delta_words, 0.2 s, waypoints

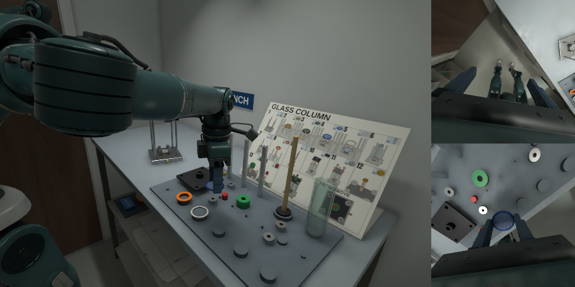R 8 295 492, 1 100 0, 18 -1 -98, 46. L -614 73 873, 0 100 0, 97 0 -25, 110. Base. Camera 412, 1 36 93, 100 -3 0

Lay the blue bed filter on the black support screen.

R left 20 up 20 away 50 cw 3 tipleft 1 close 10 L down 1 B499500500
